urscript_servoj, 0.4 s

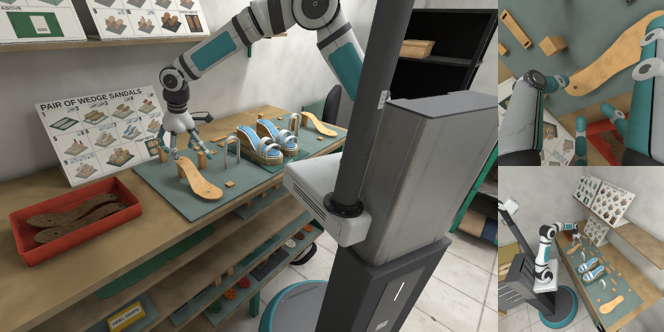R joints -55 28 93 -8 52 -55, 423 476 135, 16 3 -99, -42 91 -4, 66, tips 0 -41 147, 113 -37 129, 24 33 147, -24 33 146, -110 -35 132. Torso joints 706. Base. Camera -402 577 543, 79 -35 -51, -39 -92 2
servoj([-0.9673, 0.4968, 1.6290, -0.1479, 0.9064, -0.9547])
rq_move(148)
set_thumb([0.000, -0.041, 0.147])
set_index([0.113, -0.037, 0.129])
set_middle([0.024, 0.033, 0.147])
set_ring([-0.024, 0.033, 0.146])
set_little([-0.110, -0.035, 0.132])
set_torso([0.706])
set_base([0.000, 0.000, 0.0000])

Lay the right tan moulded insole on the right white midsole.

servoj([-0.9629, 0.4859, 1.6444, -0.1482, 0.8996, -0.9850])
set_index([0.114, -0.037, 0.128])
set_middle([0.025, 0.034, 0.146])
set_ring([-0.024, 0.032, 0.146])
set_little([-0.113, -0.036, 0.128])
